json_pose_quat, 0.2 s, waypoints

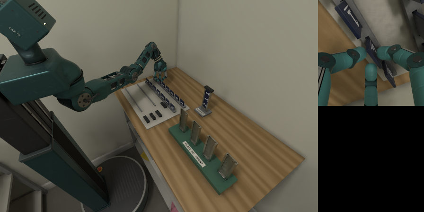R 607 293 904, -1 9 -100, -55 83 8, 18, tips 0 -16 153, 16 9 152, -15 9 152. Base. Camera 191 -587 1551, 29 66 -69, 89 -45 -5
{"arm": {"position": [0.607, 0.293, 0.904], "rotation": [0.010, -0.289, 0.956, 0.045], "gripper": 0.018, "thumb": [0.000, -0.016, 0.153], "index": [0.016, 0.009, 0.152], "middle": [-0.015, 0.009, 0.152]}, "base": [0.000, 0.000, 0.000]}

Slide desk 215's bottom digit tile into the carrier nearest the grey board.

{"arm": {"position": [0.607, 0.293, 0.899], "rotation": [0.011, -0.289, 0.956, 0.045], "gripper": 0.010, "thumb": [0.000, -0.011, 0.153], "index": [0.012, 0.007, 0.152], "middle": [-0.012, 0.007, 0.152]}}
